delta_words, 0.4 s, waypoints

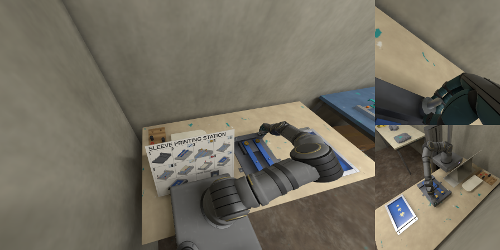R 493 678 493, 0 100 2, 22 -2 98, 14, tips 13 23 104, 18 54 105, 4 45 103. Base. Camera 738, 0 77 64, 100 0 0

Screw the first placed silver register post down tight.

R left 2 away 1 tipaway 0 open 6t500496499i501504500m499504500 B500500500
